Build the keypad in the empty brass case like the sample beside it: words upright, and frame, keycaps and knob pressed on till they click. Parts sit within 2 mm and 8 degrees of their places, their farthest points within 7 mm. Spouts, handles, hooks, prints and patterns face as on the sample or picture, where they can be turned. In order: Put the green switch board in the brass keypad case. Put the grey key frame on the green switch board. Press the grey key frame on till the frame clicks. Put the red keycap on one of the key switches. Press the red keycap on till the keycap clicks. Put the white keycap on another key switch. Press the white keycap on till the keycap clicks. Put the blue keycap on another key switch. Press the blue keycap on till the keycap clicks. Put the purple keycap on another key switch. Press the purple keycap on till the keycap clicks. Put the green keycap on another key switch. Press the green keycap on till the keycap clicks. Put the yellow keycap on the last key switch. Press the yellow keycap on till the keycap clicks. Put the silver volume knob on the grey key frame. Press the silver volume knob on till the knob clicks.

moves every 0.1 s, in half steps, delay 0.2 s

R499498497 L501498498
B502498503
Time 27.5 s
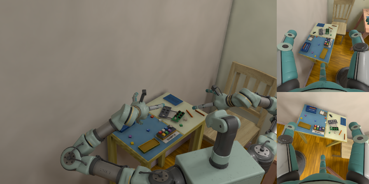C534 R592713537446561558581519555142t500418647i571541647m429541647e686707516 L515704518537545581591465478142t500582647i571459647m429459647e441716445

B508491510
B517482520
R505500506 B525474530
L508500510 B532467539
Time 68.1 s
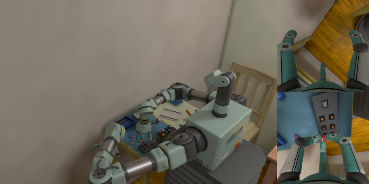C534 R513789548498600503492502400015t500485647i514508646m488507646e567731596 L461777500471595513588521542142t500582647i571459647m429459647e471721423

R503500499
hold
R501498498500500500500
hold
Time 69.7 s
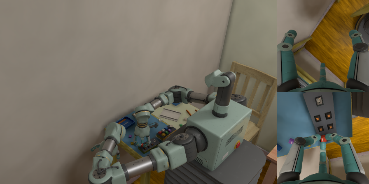C534 R513793547502600502489502401015t500485646i515508646m487507646e565734592 L462777501471595513588521542142t500582647i571459647m429459647e471721423

R502494497t500499500i501500500m499500500
R502488497t500498500i502501500m498501500
R503480492t500497500i503502500m497502500
R502476489t500496500i504502500m495503500
R503482492t500492500i506504500m492505500
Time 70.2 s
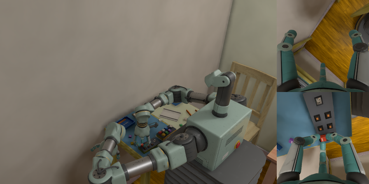C534 R513793547502600502489502401018t500483647i516508646m486508647e564734592 L462777501471595513588521542142t500582647i571459647m429459647e471721423

R502490497
hold
hold
hold
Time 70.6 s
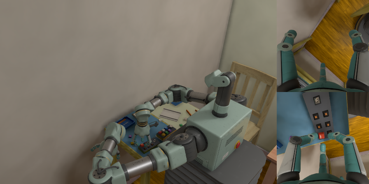C534 R513790545502600502489502401032t500475647i521512646m479512646e564732592 L462777501471595513588521542142t500582647i571459647m429459647e471721423

R505504506498514503500t500504500i497498500m504498500
R508512513497524505500t500505500i496498500
R508516513497522505500t500505500m504497500
R505514506t500505500i496498500m504497500
R503506499499504502500t500505500i496498500m504497500
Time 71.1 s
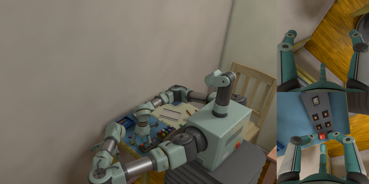C534 R513791546501600501482501402030t500477647i520512646m480512647e565734593 L462777501471595513588521542142t500582647i571459647m429459647e471721423

Rt500505500i496498500m505498500
Rt500505500i496498500m505498500
Rt500503500i496498500m505498500
Rt500500499i496498500m500500499
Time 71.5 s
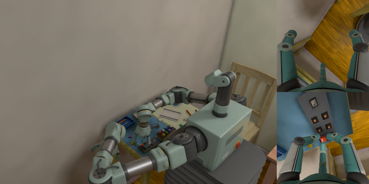C534 R513793547500600500477500403019t500483647i516509646m484509647e567736594 L462777501471595513588521542142t500582647i571459647m429459647e471721423

Rt500502499i499499500m502498499
Rt500506498i496497498m506496497
Rt500507498i495497497m508495497
Rt500506498i496497497m506496497
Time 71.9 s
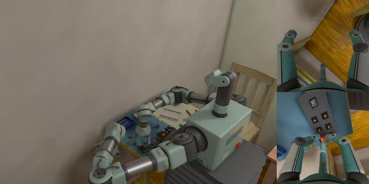C534 R513793547500600500477500403017t500483647i514508647m485509647e567736594 L462777501471595513588521542142t500582647i571459647m429459647e471721423

R503498499500498500500
R503498499504490498500
R503498499507482497500i496498498
R503498499506484499500
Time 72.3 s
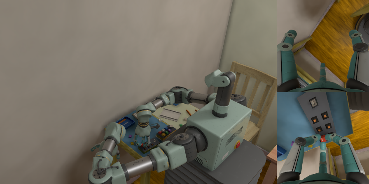C534 R513793547500600500477500403015t500485647i513508646m487508647e567736594 L462777501471595513588521542142t500582647i571459647m429459647e471721423

hold
hold
hold
Rt500503499i498499499m503498499
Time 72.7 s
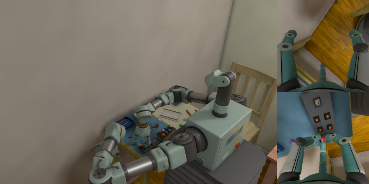C534 R513793547501600503486503401015t500485647i513508646m487508647e565734593 L462777501471595513588521542142t500582647i571459647m429459647e471721423

R503496499t500499500i500499500m501500500
R503492499t500498500i501501500m499501500
R502488497t500497500i502501500m498501500
R502480494t500496500i503502500m496502500
R502476489t500492500i507504500m493504500
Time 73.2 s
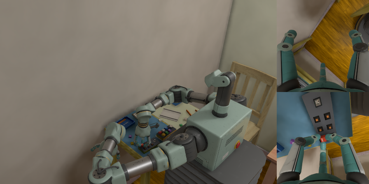C534 R513793547501600503486503401017t500483647i514508646m486509647e565734593 L462777501471595513588521542142t500582647i571459647m429459647e471721423

R501480491t500492499i507504500m493504499
Rt500495499
R503496499m497501500
Rm499500500
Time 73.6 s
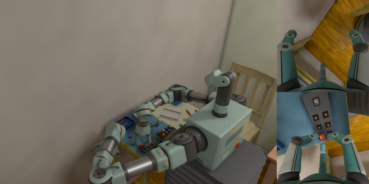C534 R513790546500600503486503401031t500476647i519512646m480512647e564732592 L462777501471595513588521542142t500582647i571459647m429459647e471721423

hold
R504498498
R502498487497500501500
R500496476
R499498470494498501500
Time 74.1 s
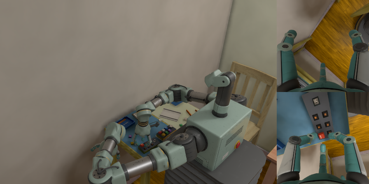C534 R513789546500600503486503401036t500474646i522513646m478513646e564732592 L462777501471595513588521542142t500582647i571459647m429459647e471721423

R500500476
R501508484497500501500
R503514492
R502522497
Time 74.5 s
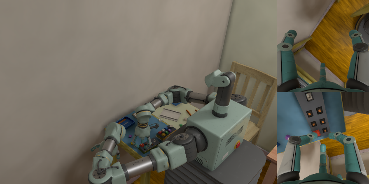C534 R512790541500600500486500401036t500474646i522513646m478513646e563733590 L462777501471595513588521542142t500582647i571459647m429459647e471721423

R502524497
R502532497
R503538495t500499502
hold
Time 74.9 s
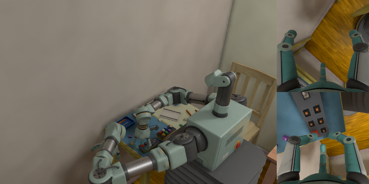C534 R512791540500600501486501401035t500475645i522513646m478513646e562734589 L462777501471595513588522542142t500582647i571459647m429459647e471721423

R502534494
Rt500498504
Rt500497504
Rt500497505
